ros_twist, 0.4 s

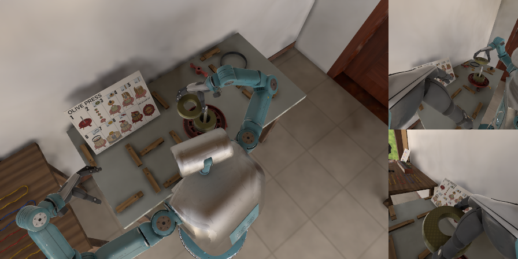R 408 -181 1084, -11 45 -89, 94 34 6, 96, tips 15 -18 120, 22 110 122, 4 109 124. L 363 324 1165, -41 -58 -70, -82 57 0, 96, tips 15 12 123, 21 -106 124, 4 -106 125. Base. Camera -36 246 2107, 30 -31 -90, -70 -71 1

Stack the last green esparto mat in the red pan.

right_twist: {linear: {x: -0.032, y: -0.195, z: -0.113}, angular: {x: 0.01, y: -0.02, z: 0.08}}
right_gripper: {position: 0.096}
right_thumb: {thumb_x: 0.000, thumb_y: 0.000, thumb_z: 0.000}
right_index: {index_x: 0.000, index_y: 0.000, index_z: 0.000}
right_middle: {middle_x: 0.000, middle_y: 0.000, middle_z: 0.000}
left_twist: {linear: {x: 0.000, y: 0.000, z: 0.000}, angular: {x: 0.00, y: 0.00, z: 0.00}}
left_gripper: {position: 0.096}
left_thumb: {thumb_x: 0.000, thumb_y: 0.000, thumb_z: 0.000}
left_index: {index_x: 0.000, index_y: 0.000, index_z: 0.000}
left_middle: {middle_x: 0.000, middle_y: 0.000, middle_z: 0.000}
cmd_vel: {linear: {x: 0.000, y: 0.000}, angular: {z: 0.000}}
